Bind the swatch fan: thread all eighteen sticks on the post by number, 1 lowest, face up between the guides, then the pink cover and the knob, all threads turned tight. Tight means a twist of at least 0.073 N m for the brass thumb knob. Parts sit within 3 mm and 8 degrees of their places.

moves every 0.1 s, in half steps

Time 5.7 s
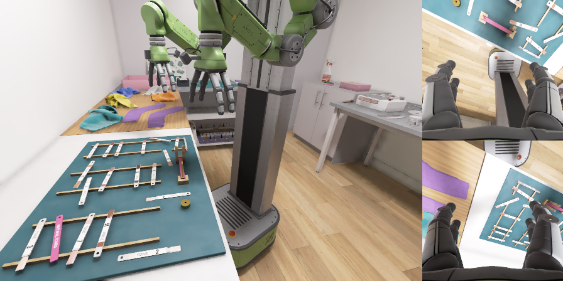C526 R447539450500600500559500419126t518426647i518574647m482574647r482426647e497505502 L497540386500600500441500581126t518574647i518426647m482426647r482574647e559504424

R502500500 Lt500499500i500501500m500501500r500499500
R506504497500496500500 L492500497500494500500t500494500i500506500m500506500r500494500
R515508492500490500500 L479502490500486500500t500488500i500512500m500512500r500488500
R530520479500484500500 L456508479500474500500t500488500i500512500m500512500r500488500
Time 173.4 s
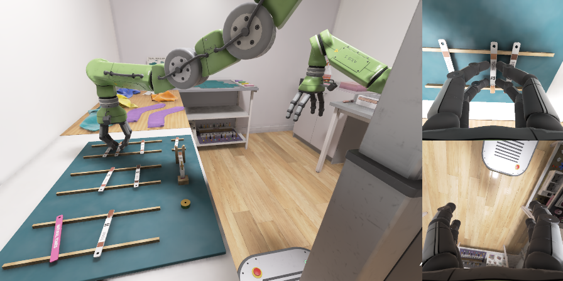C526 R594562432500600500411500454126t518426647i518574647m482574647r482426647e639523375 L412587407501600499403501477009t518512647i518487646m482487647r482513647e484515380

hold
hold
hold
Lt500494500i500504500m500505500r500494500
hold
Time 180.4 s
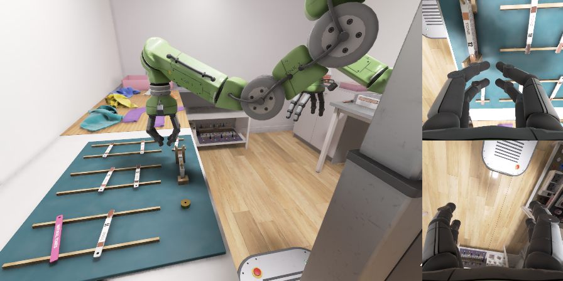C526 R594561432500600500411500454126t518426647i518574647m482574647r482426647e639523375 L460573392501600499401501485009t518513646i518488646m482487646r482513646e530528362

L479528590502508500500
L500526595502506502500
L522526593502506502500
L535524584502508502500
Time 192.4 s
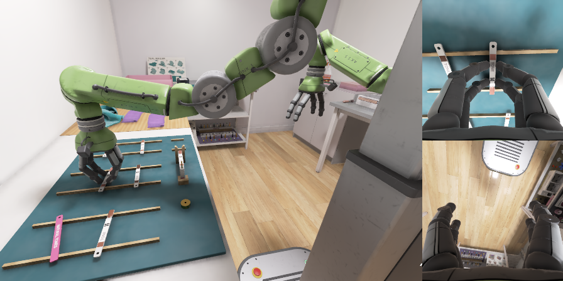C526 R594562432500600500411500454126t518426647i518574647m482574647r482426647e639523375 L423588361500600500401500484006t518511647i518488647m482489647r482511647e500527359

Lt500495500i500505500m500505500r500495500
Lt500498498i500504498m500504498r500497498
Lt500494497i500509496m500509496r500491496
hold
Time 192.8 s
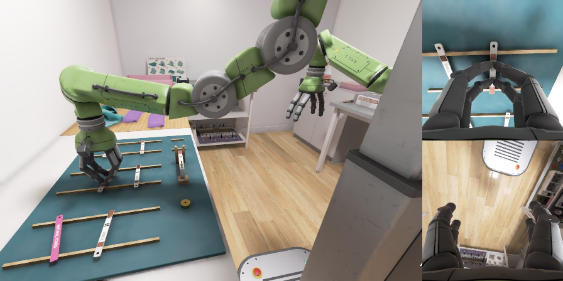C526 R594562432500600500411500454126t518426647i518574647m482574647r482426647e639523375 L423588361500600500401500484000t518507645i518493646m482493646r482508646e500527359

Lt500495498i500508497m500507497
Lt500496499i500508497m500508497r500491497
Lt500495498i500509496m500509496r500490496
Li500510495m500511495r500489495
Lt500494497i500512494m500512494r500487494
L504494500t500493497i500513494m500513494r500486494
L506482501t500492496i500514493m500515493r500485493
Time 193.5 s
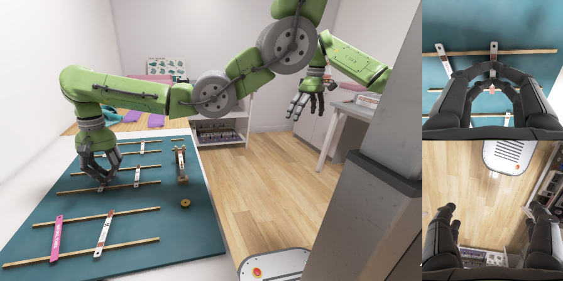C526 R594562432500600500411500454126t518426647i518574647m482574647r482426647e639523375 L423587361500600500401500484000t518506645i518493646m482493646r482508646e500527359

L524470504t500491495i500515492m500516492r500484492
L551462511500498500500i500516492r500483491
L577462518
L588466523500498500500
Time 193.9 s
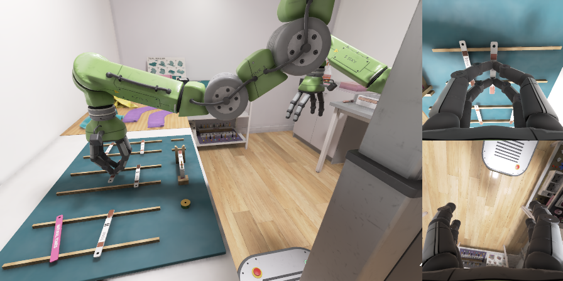C526 R594562432500600500411500454126t518426647i518574647m482574647r482426647e639523375 L433580363500600500401500483000t518506645i518493646m482493646r482508646e509528359

L592472524500496498500
L592474524500496498500
L592474526
L592474524500496498500
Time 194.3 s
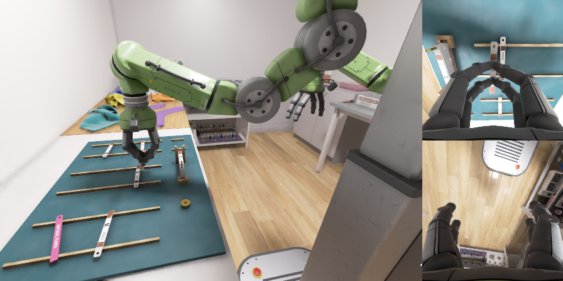C526 R594562432500600500411500454126t518426647i518574647m482574647r482426647e639523375 L452574369499600500402499481000t518506645i518493646m482493646r482508646e527529359

L592476524
L590478523500496498500
L578484520
L559494514
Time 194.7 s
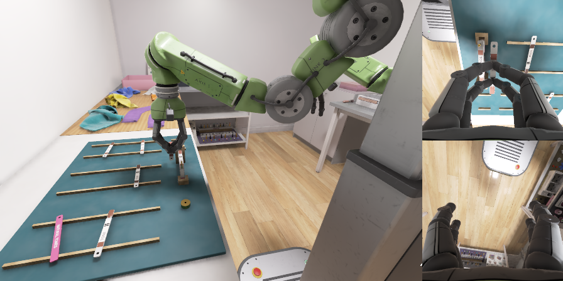C526 R594562432500600500411500454126t518426647i518574647m482574647r482426647e639523375 L471569374499600500403499478000t518506645i518493646m482493646r482508646e543528357

L537504508
L516510504
L502510500
L500506500
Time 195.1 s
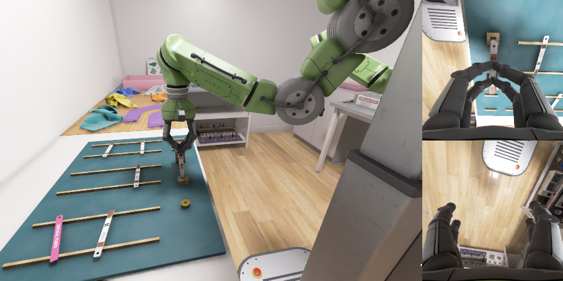C526 R594562432500600500411500454126t518426647i518574647m482574647r482426647e639523375 L476571375500600500402500478000t518506645i518493646m482493646r482508646e547529356

L502504500
L502504500
hold
hold
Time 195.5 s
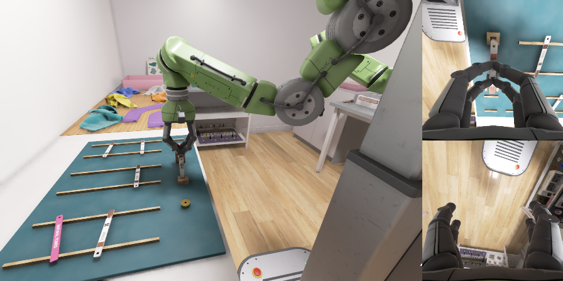C526 R594562432500600500411500454126t518426647i518574647m482574647r482426647e639523375 L476572376500600500402500478000t518506645i518493645m482493646r482508646e547529356

hold
hold
hold
L500500500
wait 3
L500502498
L500504498502498500500
L502508500
